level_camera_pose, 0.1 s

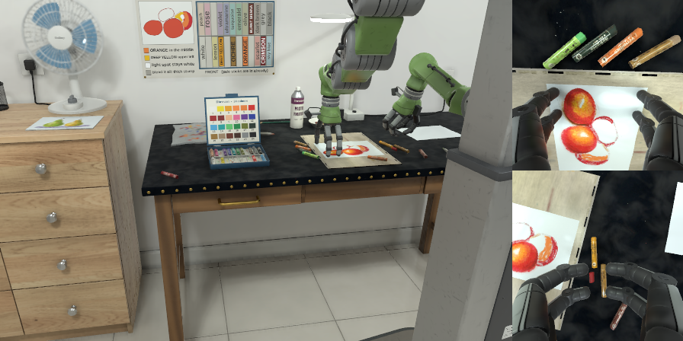R 498 445 1394, -13 95 28, 90 0 43, 21, tips 18 -19 131, 18 18 131, -18 18 131, -18 -18 131. L 252 489 1373, 0 100 0, -17 0 99, 113, tips 18 65 146, 18 -64 146, -18 -64 146, -18 64 147. Base. Camera 506, 0 39 92, 100 0 0
R625611599487595528590500543021t500500500i500500500m500500500r500500500 L563622593500600500483500599113t500500500i500500500m500500500r500500500 B500500500

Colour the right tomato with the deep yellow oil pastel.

R625611599487595528591500542021 L563624593500600500483500599110t501499501i500501500m500500501r500498500
